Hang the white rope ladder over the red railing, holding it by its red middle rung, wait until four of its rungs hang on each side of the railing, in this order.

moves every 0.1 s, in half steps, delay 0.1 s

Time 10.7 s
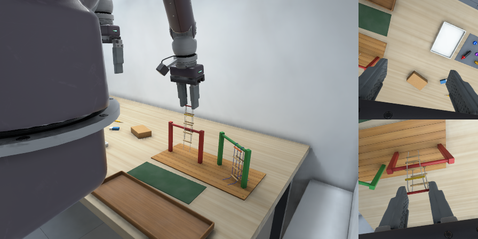C518 R507549428512598514422500562034e487457361 L440523432500600501411500546094e413427380

R494518496500500502500
R494524496
R496526498
R496528500498500500500
R496526504
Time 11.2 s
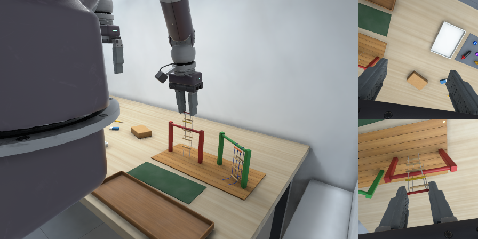C518 R506555428511599513422500562034e486461363 L440523432500600501411500546094e413427380

R496524508500500502500
R499520512
R497518514
R493516514500500500500
R491510513
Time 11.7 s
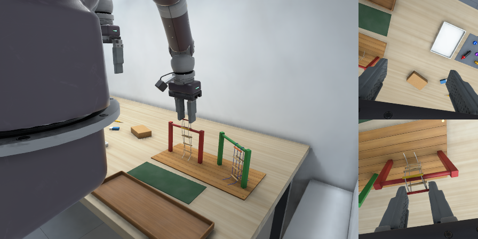C518 R505561431510599512422500562034e487469365 L440523432500600501411500546094e413427380

R492508508
R492504504
R494502502
R496500500
hold
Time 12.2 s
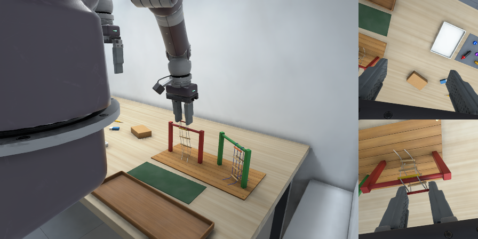C518 R503564434510599512422500562034e485474367 L440523432500600501411500546094e413427380

R500498498
hold
hold
hold
hold
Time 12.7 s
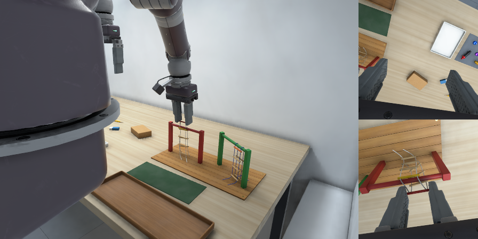C518 R503564434510599512422500562034e485474367 L440523432500600501411500546094e413427380

hold
hold
hold
hold
hold
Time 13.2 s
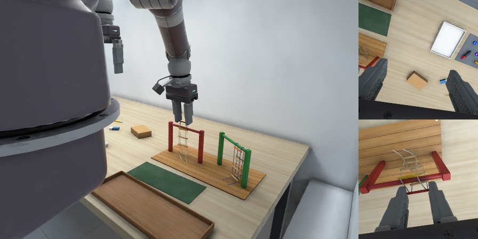C518 R503564434510599512422500562034e485474367 L440523432500600501411500546094e413427380

hold
hold
hold
R500498496500500500514
hold
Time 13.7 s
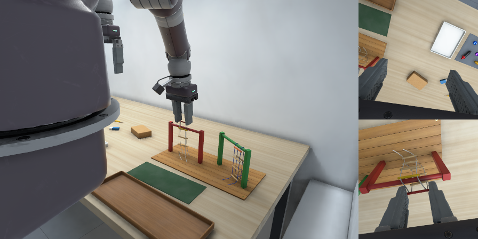C518 R503564434510599512422500562034e485474367 L440523432500600501411500546094e413427380

R500498498
hold
R500496498
R500484498
R500472496
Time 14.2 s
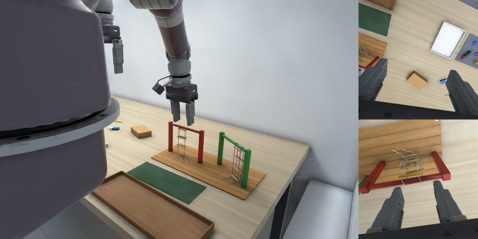C518 R503564434510599512422500562048e485474367 L440523432500600501411500546094e413427380

R498454494
R493438490
R485430479
R476428467
R472436461
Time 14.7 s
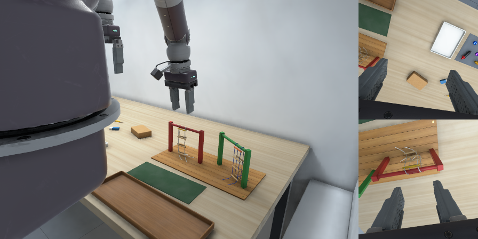C518 R501551432510599512422500562048e484462364 L440523432500600501411500546094e413427380

R472448463
R478464471
R487476481
R493488488
hold
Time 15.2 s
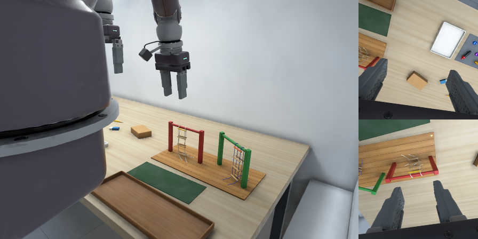C518 R495539425510599512422500562048e481448358 L440523432500600501411500546094e413427380

hold
hold
hold
hold
hold
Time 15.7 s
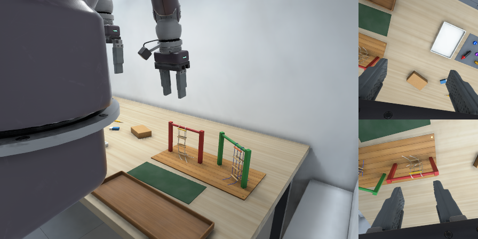C518 R495539424510599512422500562048e480448357 L440523432500600501411500546094e413427380

hold
hold
hold
hold
hold
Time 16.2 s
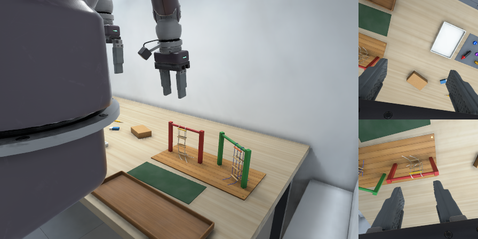C518 R495539424510599512422500562048e480448358 L440523432500600501411500546094e413427380

hold
hold
hold
hold
hold
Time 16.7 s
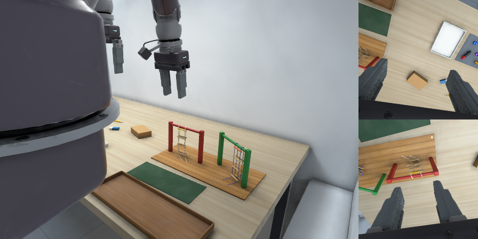C518 R495539424510599512422500562048e480448358 L440523432500600501411500546094e413427380

done
